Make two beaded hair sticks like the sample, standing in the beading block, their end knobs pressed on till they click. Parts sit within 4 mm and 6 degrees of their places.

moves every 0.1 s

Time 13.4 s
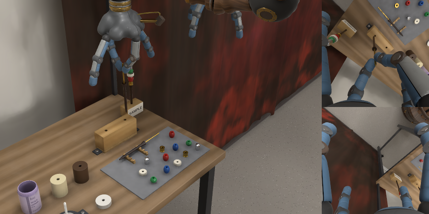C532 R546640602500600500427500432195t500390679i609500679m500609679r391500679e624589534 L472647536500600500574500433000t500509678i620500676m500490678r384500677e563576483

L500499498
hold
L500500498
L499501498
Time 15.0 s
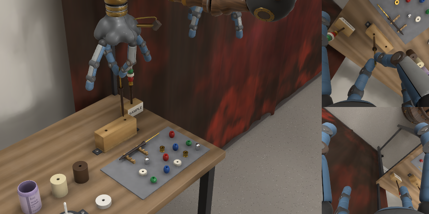C532 R546641602500600500427500432195t500390679i609500679m500609679r391500679e624589534 L470650534500600500574500433000t500509678i620500676m500490678r384500677e561576483

L502502499
L502503499
L503504499
L503505498
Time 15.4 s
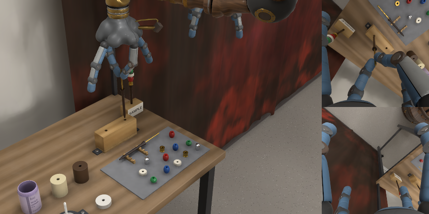C532 R546641602500600500427500432195t500390679i609500679m500609679r391500679e624589534 L471652535500600500574500433000t500509678i620500676m500490678r384500677e561576483

L501506498
L500506498
L500504498
L500502498
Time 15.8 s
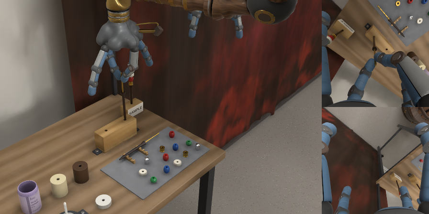C532 R546641602500600500427500432195t500390679i609500679m500609679r391500679e624589534 L471654535500600500574500433000t500509678i620500676m500490678r384500677e561577482

hold
L501500499
hold
hold
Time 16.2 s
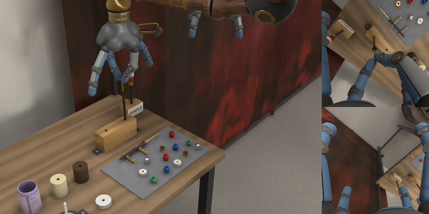C532 R546641602500600500427500432195t500390679i609500679m500609679r391500679e624589534 L471655535500600500574500433000t500509678i620500676m500490678r384500677e561577482

L500503498
L500508499
L501513501
L502517502
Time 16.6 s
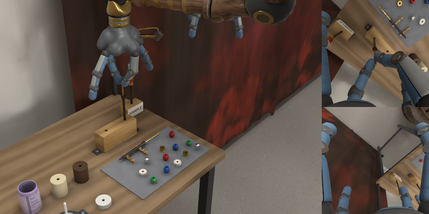C532 R546641602500600500427500432195t500390679i609500679m500609679r391500679e624589534 L471659535500600500574500433000t500509678i620500676m500490678r384500677e560577481

L502518501
L501517500
L501513499e495498503
L501508499
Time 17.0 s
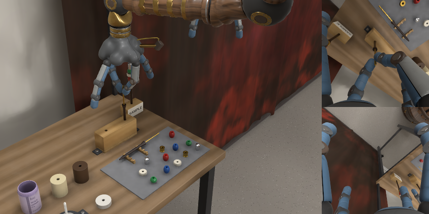C532 R546641602500600500427500432195t500390679i609500679m500609679r391500679e624589534 L471666536500600500574500433000t500509678i620500676m500490678r384500677e559577481

L501503499
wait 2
Lt500496498i499500500m500506497
Lt500499499m500502499
Lt500501500i501500500m500499500
Lt500501500i501500500m500499500
